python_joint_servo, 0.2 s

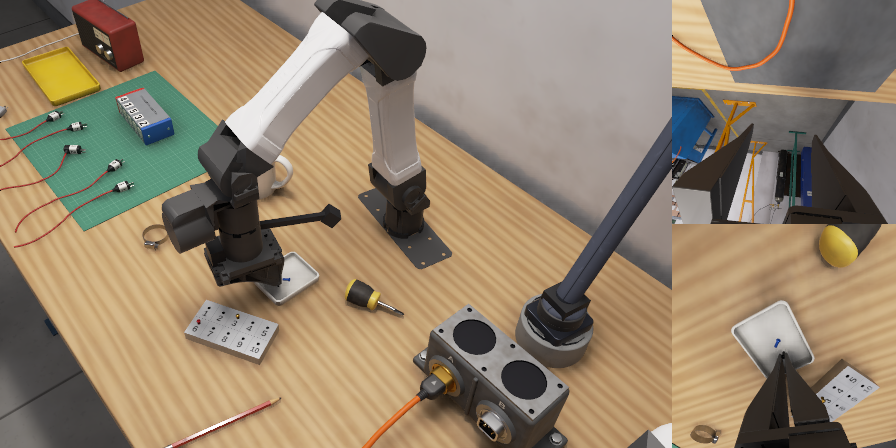R joints 4 9 118 54 89 7, 308 -277 23, -1 1 -100, 7 100 1, 4. L joints 1 -2 97 56 90 1, 400 297 172, 49 0 -87, -1 100 0, 75. Camera 547 346 815, -34 -61 -71, -88 48 0
right.servo_j([0.063, 0.158, 2.054, 0.936, 1.560, 0.130])
right.gripper.move(0.004)
left.servo_j([0.010, -0.040, 1.700, 0.969, 1.579, 0.018])
left.gripper.move(0.075)

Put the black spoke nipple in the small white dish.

right.gripper.move(0.015)
